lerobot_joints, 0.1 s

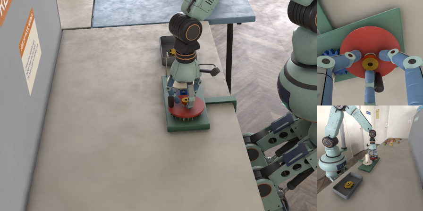R joints -25 19 111 -7 39 -12, 392 188 65, 1 1 -100, 74 67 1, 36, tips 0 -26 146, 23 13 146, -23 13 146. Torso joints 163. Base. Camera 505 1533 1004, -2 -82 -58, -100 5 -5
{"j1.pos": -24.7, "j2.pos": 19.1, "j3.pos": 111.0, "j4.pos": -7.2, "j5.pos": 39.3, "j6.pos": -12.5, "grip.pos": 26, "thumb_x.pos": 0.0, "thumb_y.pos": -26.3, "thumb_z.pos": 146.5, "index_x.pos": 22.8, "index_y.pos": 12.7, "index_z.pos": 146.4, "middle_x.pos": -22.9, "middle_y.pos": 12.5, "middle_z.pos": 146.1, "t1.pos": 163.1, "forward.pos": 0.0, "left.pos": 0.0, "turn_left.pos": 0.0}

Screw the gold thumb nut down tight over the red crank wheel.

{"j1.pos": -24.8, "j2.pos": 19.1, "j3.pos": 110.9, "j4.pos": -7.6, "j5.pos": 39.4, "j6.pos": -38.2, "grip.pos": 20, "thumb_x.pos": 0.0, "thumb_y.pos": -21.3, "thumb_z.pos": 146.5, "index_x.pos": 18.8, "index_y.pos": 10.7, "index_z.pos": 146.4, "middle_x.pos": -18.9, "middle_y.pos": 11.5, "middle_z.pos": 146.1, "t1.pos": 163.1, "forward.pos": -0.1, "left.pos": 0.0, "turn_left.pos": 0.0}
